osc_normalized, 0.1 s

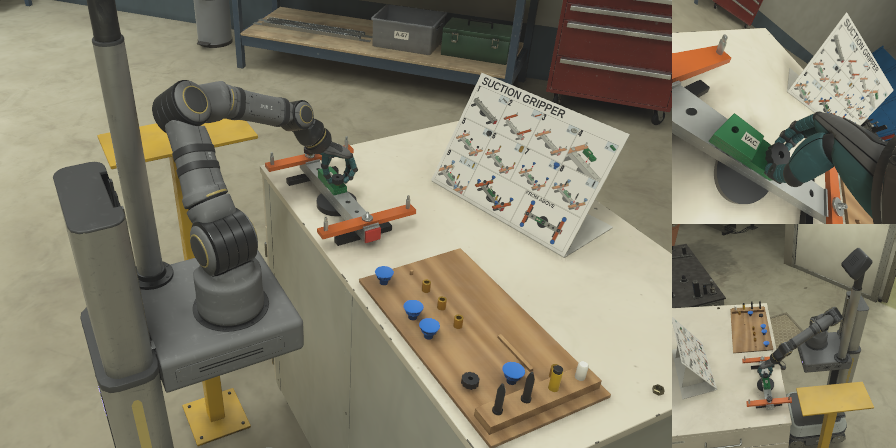R 427 284 982, -1 1 -100, 99 -14 -2, 24, tips 13 21 104, 20 58 105, 6 58 105. Base. Camera -215 -1050 1885, 35 74 -57, 90 -43 1

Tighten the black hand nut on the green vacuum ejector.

[0.001, 0.001, 0.003, -0.003, -0.005, -0.301, 0.77, 0.000, 0.000, 0.000, 0.000, 0.000, 0.000, 0.000, 0.000, 0.000, 0.000, 0.000, 0.000]
